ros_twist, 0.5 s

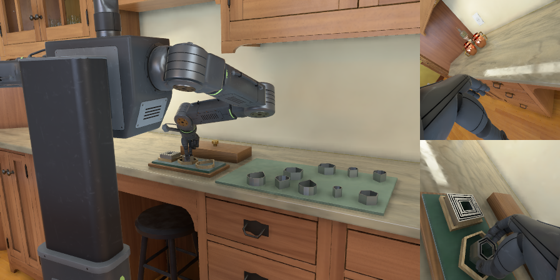R 474 29 48, 1 0 -100, 93 38 1, 33, tips 12 17 104, 20 63 105, 5 63 105, -9 36 47, -18 35 42. L 268 541 200, 0 0 -100, -71 -70 0, 81, tips 13 10 103, 18 -89 104, 3 -90 105, -11 -90 102, -24 -88 86. Base. Camera -660 -617 403, 88 42 -22, 43 -90 -3

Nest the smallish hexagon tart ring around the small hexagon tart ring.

right_twist: {linear: {x: -0.001, y: 0.000, z: -0.002}, angular: {x: 0.00, y: 0.00, z: 0.00}}
right_gripper: {position: 0.040}
right_thumb: {thumb_x: -0.003, thumb_y: -0.054, thumb_z: 0.014}
right_index: {index_x: 0.002, index_y: 0.031, index_z: 0.005}
right_middle: {middle_x: 0.000, middle_y: 0.030, middle_z: 0.007}
right_ring: {ring_x: 0.000, ring_y: 0.000, ring_z: 0.000}
right_little: {little_x: 0.000, little_y: 0.000, little_z: 0.000}
left_twist: {linear: {x: 0.000, y: 0.000, z: 0.000}, angular: {x: 0.00, y: 0.00, z: 0.00}}
left_gripper: {position: 0.081}
left_thumb: {thumb_x: 0.000, thumb_y: 0.000, thumb_z: 0.000}
left_index: {index_x: 0.000, index_y: 0.000, index_z: 0.000}
left_middle: {middle_x: 0.000, middle_y: 0.000, middle_z: 0.000}
left_ring: {ring_x: 0.000, ring_y: 0.000, ring_z: 0.000}
left_little: {little_x: 0.000, little_y: 0.000, little_z: 0.000}
cmd_vel: {linear: {x: 0.000, y: 0.000}, angular: {z: 0.000}}
